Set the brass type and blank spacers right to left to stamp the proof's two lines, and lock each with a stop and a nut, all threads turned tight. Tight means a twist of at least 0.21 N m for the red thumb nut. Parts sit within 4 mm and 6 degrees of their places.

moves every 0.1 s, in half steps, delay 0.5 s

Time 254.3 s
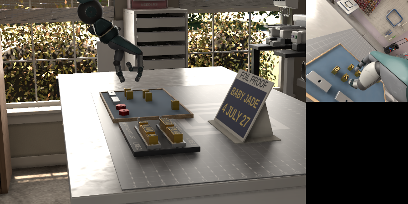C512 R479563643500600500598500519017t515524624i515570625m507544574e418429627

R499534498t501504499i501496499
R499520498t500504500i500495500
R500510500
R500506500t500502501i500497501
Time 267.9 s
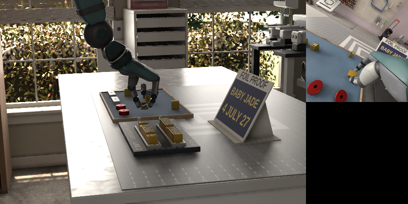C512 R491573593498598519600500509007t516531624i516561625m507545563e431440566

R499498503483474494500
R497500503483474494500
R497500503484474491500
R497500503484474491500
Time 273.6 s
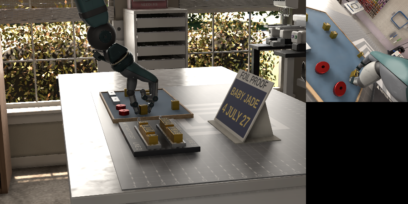C512 R490577594500600500593500536008t515530625i515562625m507544569e431443568

Rm500499503
Rt500499500m500499503
Rm499500502
Rm499500502
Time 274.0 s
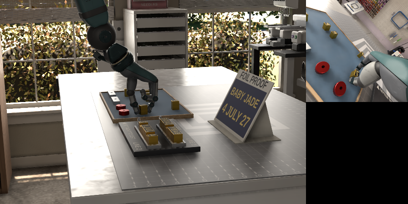C512 R490577594500600500593500536011t515528625i515564626m507544569e431443568

hold
R500498500m500500501
R500496500
R500490500
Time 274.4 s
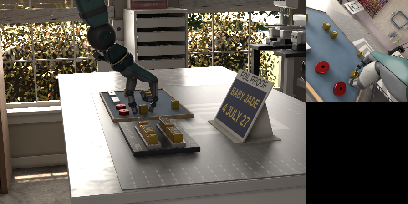C512 R490577594500600500593500536017t515524625i515569626m506543574e431443568

R497488499
R497492499
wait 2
R500500500497494499500t500503499i500498499
R500500500492490497500t500502500i500498500
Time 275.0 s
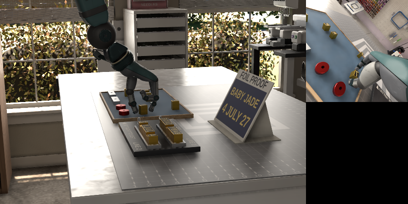C512 R490575594500600500593500536018t515524625i515569626m506543574e431442568

R500500500492488497500t500502500
R499500498492488497500
R499500498495492498500
hold
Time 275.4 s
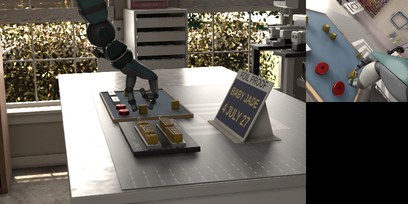C512 R490575594501600499593500537017t515525625i515569625m506543574e431441568

hold
Rt500506500i500494500
hold
Ri500493500
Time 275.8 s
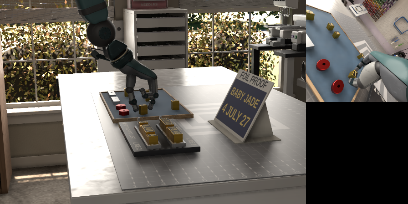C512 R490575594503600494590500544014t515526625i516568626m506543574e431441568

Rt500503500i500497500
Rt500504498i500495498
Rt500508497i501492497m500500497
hold
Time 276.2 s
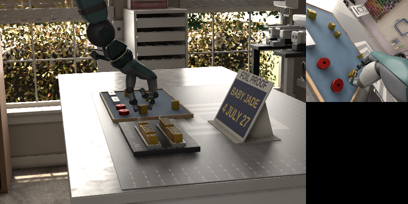C512 R490575594503600494590500545008t515531625i516564626m506543574e431441568

Rt500508498m500500497
Rm500500497
Rm500500497
hold
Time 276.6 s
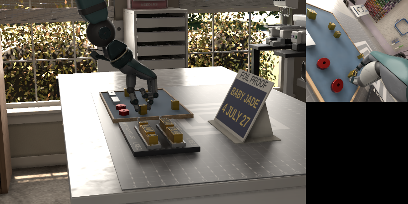C512 R490575594503600494590500544007t515531624i515562625m506544574e431441568

Rm500500497
hold
Rt501507499m500500497
R500500500503504501500t501506499i501494499
R502502499508510503500t501505499i501495499
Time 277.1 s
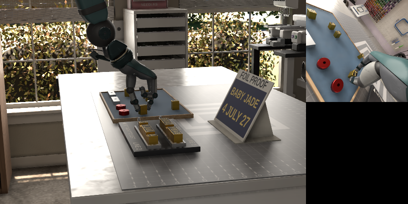C512 R490575594503600494590500544007t515531624i515562625m506544569e431441568

R501502497510514503500m500500501
R499502498508514503500i500496499m500500502
R499502498505508502500
Rt500504499m500500502
Rt501504499m500500502
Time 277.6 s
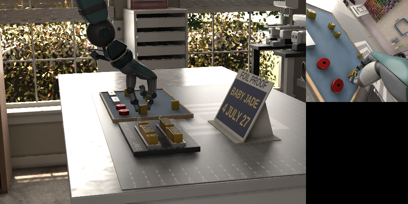C512 R490575594502600495591500543007t515531625i515562626m506544565e431442568

hold
Rt501506499i501494499m500500502
Rt502510497i502490497m500500501
Rt502514496i502486496m500501498
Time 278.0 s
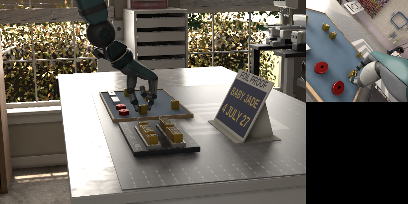C512 R490575594501600500593500535007t515531624i515562626m506544567e431442567

Rt502514496i502486495m500500497
Rm500500497
Rm500500497
Rm500500497
hold
Rm500501498
R500498500
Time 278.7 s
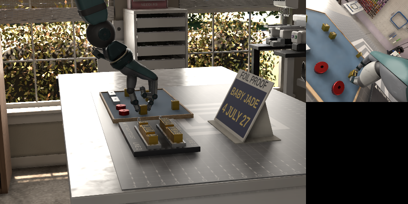C512 R490575594501600500593499536006t515532624i515561626m507544567e431442567

R500488500501502502500
R500474500
R500454494503504501500
R497444482503508501500
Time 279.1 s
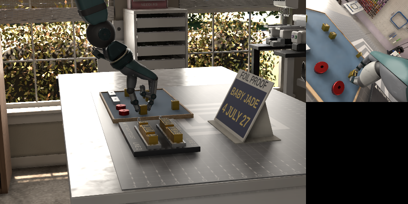C512 R490575593501600500593500536006t515532624i515561625m507544564e431442567

R495456455502510499500
R491476428500512500500
R487492413498514501500
R488496410497514499500
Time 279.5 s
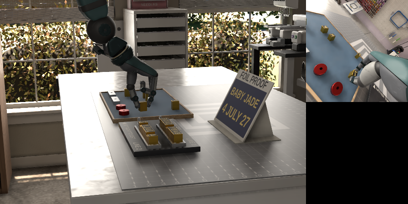C512 R490570593500600501594500534007t515532624i515561625m507545563e430437567

R489500423497512499500
R491500441498508501500
R495500465498504501500
R499500486
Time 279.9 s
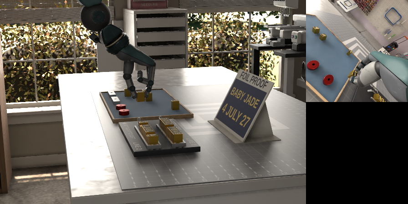C512 R487563577500600501597500524007t515532624i515561625m507545563e430429560

hold
hold
B499500500
B490500500
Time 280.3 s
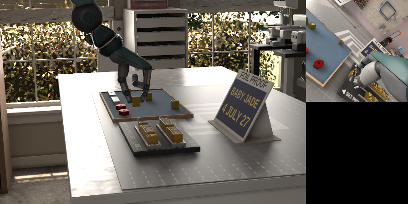C512 R486563567500600500598500519007t515532624i515561625m507545563e431427553

B475500500
B461500500
B456500500
B459500500
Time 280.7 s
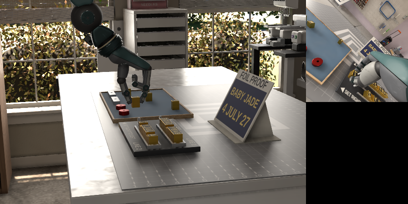C512 R486564567500600500598500519007t515532624i515561625m507545563e432427553

B471500500
hold
hold
B500500500
